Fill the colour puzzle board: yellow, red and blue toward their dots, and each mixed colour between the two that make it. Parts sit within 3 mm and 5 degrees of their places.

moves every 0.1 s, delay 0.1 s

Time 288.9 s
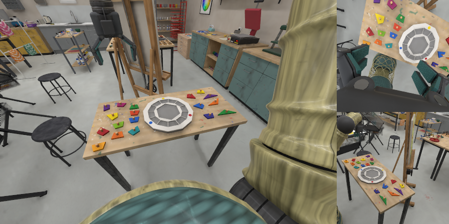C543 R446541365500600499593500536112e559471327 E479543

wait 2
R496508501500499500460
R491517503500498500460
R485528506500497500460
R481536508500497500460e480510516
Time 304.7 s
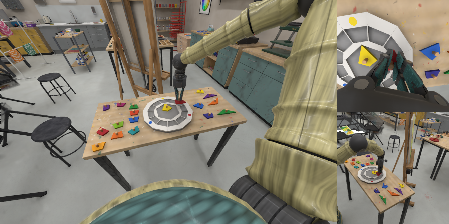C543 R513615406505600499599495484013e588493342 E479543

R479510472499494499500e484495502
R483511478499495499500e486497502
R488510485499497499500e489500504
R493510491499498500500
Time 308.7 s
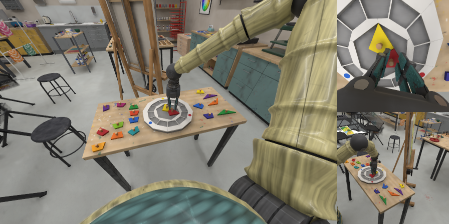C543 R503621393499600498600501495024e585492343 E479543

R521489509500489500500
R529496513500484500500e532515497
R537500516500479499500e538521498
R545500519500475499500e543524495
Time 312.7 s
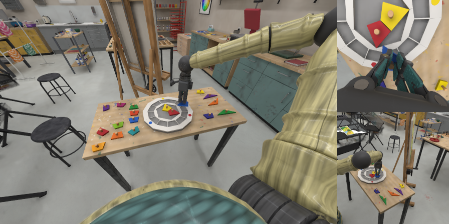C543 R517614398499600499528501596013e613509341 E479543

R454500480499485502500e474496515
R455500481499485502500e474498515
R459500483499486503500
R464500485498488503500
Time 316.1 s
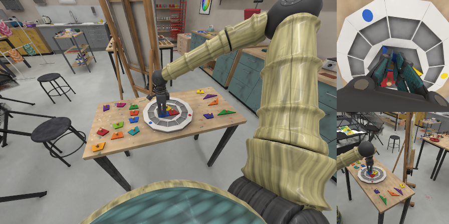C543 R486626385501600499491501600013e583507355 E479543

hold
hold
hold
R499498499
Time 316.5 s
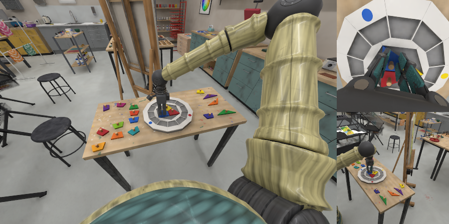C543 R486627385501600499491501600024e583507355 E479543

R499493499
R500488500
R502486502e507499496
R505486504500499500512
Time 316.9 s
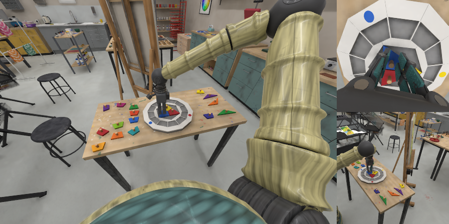C543 R486624385501600499491501600024e584505354 E479543

R511486510500498500500
R517486517500497500500
R526492524500495499500e523510497
R533498530500493499500
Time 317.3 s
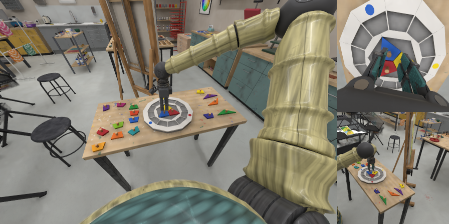C543 R490617389501600499488501599036e590506352 E479543

R539501536500492500500
R543500540500492500500e529519497
R544500541500492500500e528520497
R545501541500491499500e524518497
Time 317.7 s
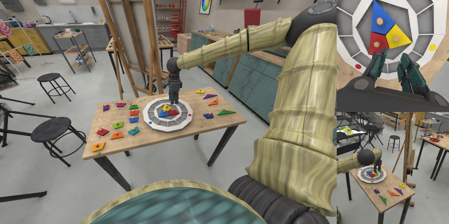C543 R507617405501600499477501597036e603513351 E479543

R545500541501491499500e520517497
R544499542501491499500e518516498
R544499542501491500500e515516499
R544500542501491500500e512515500
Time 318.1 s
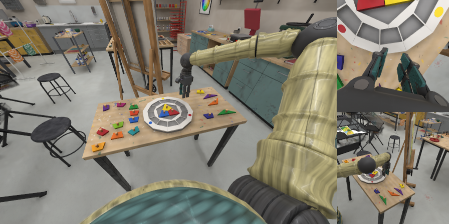C543 R527617423501600499464501593036e613522350 E479543

R545503541501491499500e509516502
R543505541501491499500e505515504
R540508538501492500500e503515505
R535509533501493500500e501514506
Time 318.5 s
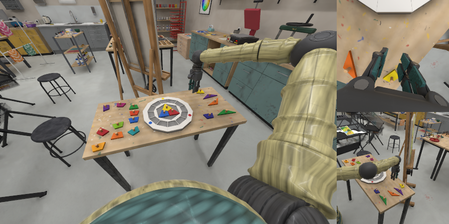C543 R547619442500600499451501587036e617529351 E479543

R528509526501495499500e499512506
R519509519501496499500
R511506512
R506503506501499500500
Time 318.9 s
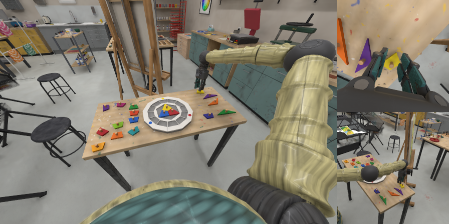C543 R560623454500600499444501583036e617535353 E479543

hold
R499500500
hold
R499499500
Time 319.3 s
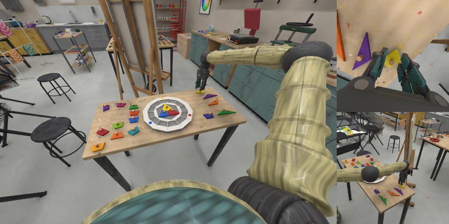C543 R561624456500600500443500582036e616536354 E479543

hold
hold
R500506500
R500513500
R500514500
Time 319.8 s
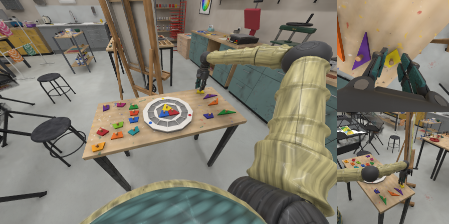C543 R561625456500600500443500582036e616536354 E479543

R499510500
R499505499
hold
hold
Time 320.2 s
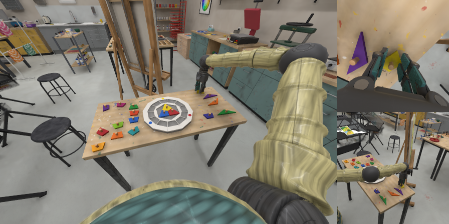C543 R561630456500600500443500582036e616537355 E479543

R500499500500500500464
hold
hold
hold
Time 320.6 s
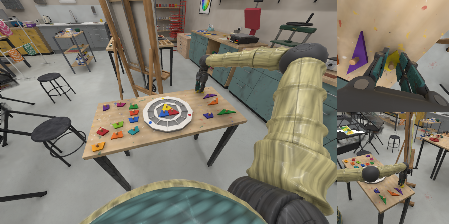C543 R561630456500600500443500582019e616537355 E479543

R499499499
hold
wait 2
R498492499500501500500
R496484499501503500500
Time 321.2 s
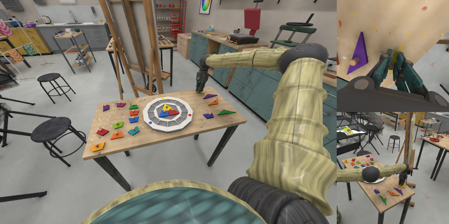C543 R561630456500600500443500582012e616537355 E479543

R491478497501507499500
R486477495500512499500e496490499
R481476494499518500500
R478478492499523501500
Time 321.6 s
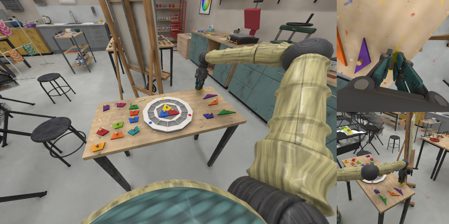C543 R558622455501600501452500588012e615533354 E479543

R473483491499526500500
R469489490499529500500
R469496490499531501500e485488503
R471498490499531501500e486489502
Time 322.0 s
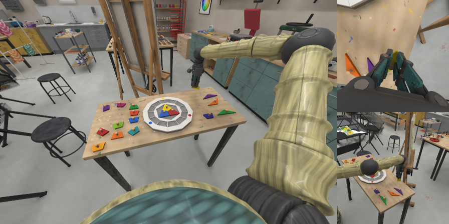C543 R547615451500600499490501599012e609526354 E479543

R472499490499530501500e485488502
R471499490500531502500e485488502
R471499489500531502500e486488501
R472499488499531503500
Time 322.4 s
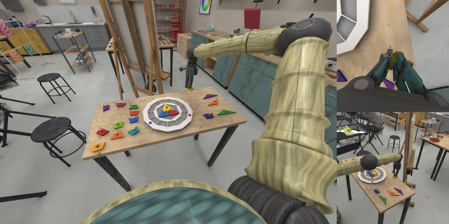C543 R534614447498600498537502593012e602520355 E479543

R473499489499530503500
R474499489500530503500
R474499488500531503500e488485497
R474498486500531503500e488485496
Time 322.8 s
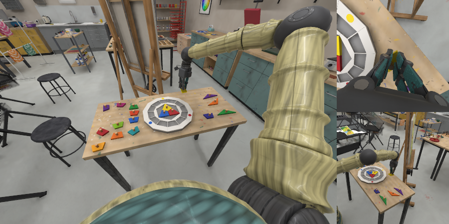C543 R522614442494600500575505566012e596514355 E479543

R474499486501530504500
R474499486501531504500
R474498485502531504500
R474499485502531504500e476475491
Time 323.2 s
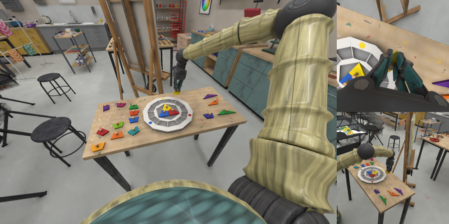C543 R511614436490599504597509523012e589506352 E479543

R474499484503531503500e472473489
R475499484503530503500e464471487
R475502484503528503500e458471486
R477505485503526503500e455474487
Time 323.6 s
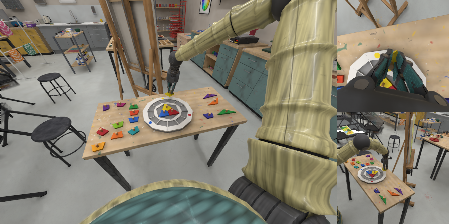C543 R499614429489598514596514477012e575493347 E479543

R481508487503521502500e456479489
R485509490503516501500e461485492
R490510493502511500500
R494510496501507500500
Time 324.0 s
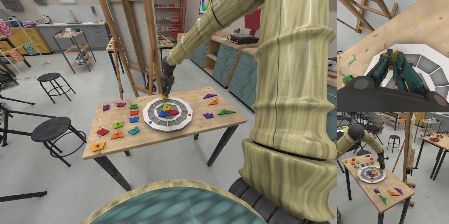C543 R491618424492597522583518447012e556484343 E479543

R498508498
R499504499
hold
hold
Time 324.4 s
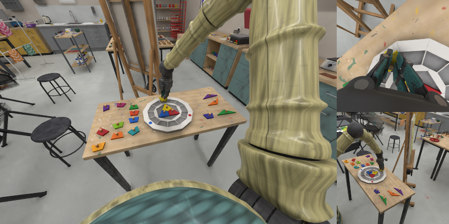C543 R490621422494597523580519442012e550483342 E479543

hold
R500504499499500501500
R500507497499500502500
R501507496
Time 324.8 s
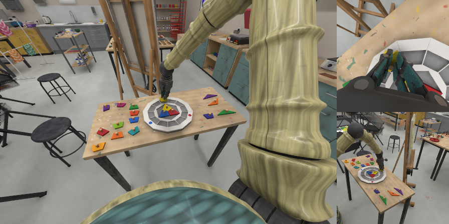C543 R490623422493597522579519442012e551484343 E479543

R501505496
R500503495499500500500
R501502496498500499500
R501502498496500499500
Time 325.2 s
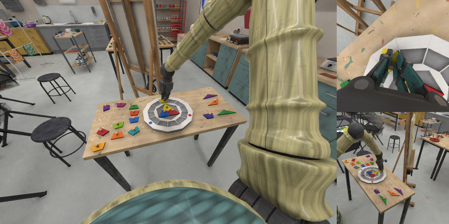C543 R490625420492597521579519442012e551485344 E479543

R500502499493500498500
R499502501491500498500
R499503502489500497500e511519517
R499504503489500497500
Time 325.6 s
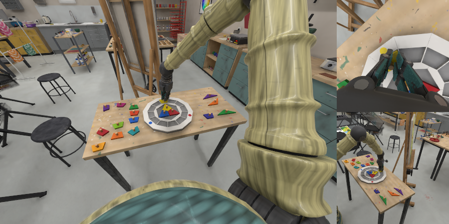C543 R490625421495599510580510441012e554489347 E479543

R499505503490500498500
R499503502494500499500
hold
hold
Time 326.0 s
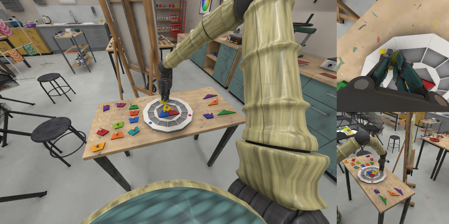C543 R490627422498600497580500440012e556496353 E479543

R500500499501500500511
hold
hold
hold
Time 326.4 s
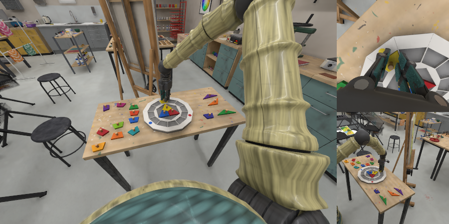C543 R490627421498600498580500440024e556496353 E479543

R499498500
R499494500
R499488500
R497485497
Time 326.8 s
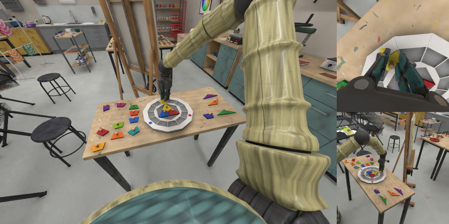C543 R490625421498600498580500440024e556495353 E479543

R492485494500498500512
R484486489500497500500e496493494
R477487483500496500500e492492493
R469491477500494500500e485492494
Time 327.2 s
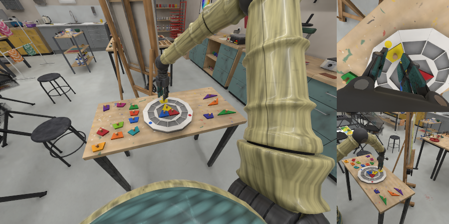C543 R485619418498600498582500443036e555492350 E479543

R462497472500492500500e479494495
R457500469500491500500e474495495
R455500466500491500500e472495495
R453499465500491500500e471495495
